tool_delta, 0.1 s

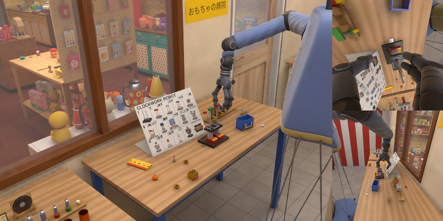R 290 814 1794, -16 96 -23, 47 -13 -87, 75, tips 0 -50 177, 15 49 178, -15 48 178. Base. Camera 1000, -2 42 91, 100 5 0

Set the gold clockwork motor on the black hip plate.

R454509500498498498501t500501500i500500500m500501500 B500500500
